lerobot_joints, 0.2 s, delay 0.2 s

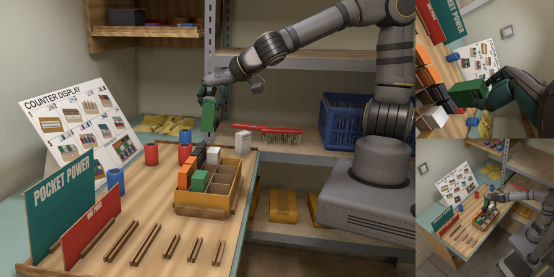R joints 92 10 127 120 -69 33 50, 478 165 252, 36 -27 -89, 87 43 22, 17, tips 13 18 104, 13 58 105, 5 37 53. Torso joints 512. Base. Camera 48 958 461, 46 -83 -32, -88 -48 1
{"j1.pos": 92.0, "j2.pos": 9.5, "j3.pos": 127.0, "j4.pos": 119.6, "j5.pos": -69.4, "j6.pos": 33.1, "j7.pos": 50.3, "grip.pos": 21, "thumb_x.pos": 13.1, "thumb_y.pos": 18.2, "thumb_z.pos": 104.2, "index_x.pos": 12.8, "index_y.pos": 57.8, "index_z.pos": 105.1, "middle_x.pos": 5.5, "middle_y.pos": 37.0, "middle_z.pos": 53.4, "t1.pos": 512.1, "forward.pos": 0.0, "left.pos": 0.0, "turn_left.pos": 0.0}

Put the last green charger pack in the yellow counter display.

{"j1.pos": 88.6, "j2.pos": -8.4, "j3.pos": 122.1, "j4.pos": 127.0, "j5.pos": -84.7, "j6.pos": 26.0, "j7.pos": 85.3, "grip.pos": 3, "thumb_x.pos": 13.8, "thumb_y.pos": 29.8, "thumb_z.pos": 101.6, "index_x.pos": 14.8, "index_y.pos": 47.3, "index_z.pos": 102.7, "middle_x.pos": 5.5, "middle_y.pos": 37.0, "middle_z.pos": 53.3, "t1.pos": 512.2, "forward.pos": 0.0, "left.pos": 0.0, "turn_left.pos": 0.0}
